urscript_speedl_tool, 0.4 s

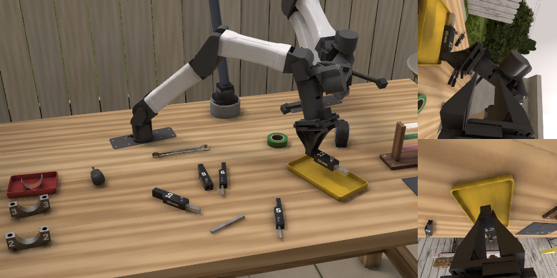R 267 779 1300, 24 92 -32, 80 1 60, 18. L 354 645 1384, -46 9 -88, -4 -100 -8, 34. Camera 840, -1 50 87, 100 2 0

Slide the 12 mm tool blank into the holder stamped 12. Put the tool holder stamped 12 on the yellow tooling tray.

speedl(in_tool([-0.006, 0.003, 0.004, 0.01, -0.02, 0.03]), a=5) # right
rq_move(229) # right
speedl(in_tool([0.000, -0.003, -0.001, 0.00, 0.00, 0.00]), a=5) # left
rq_move(139) # left
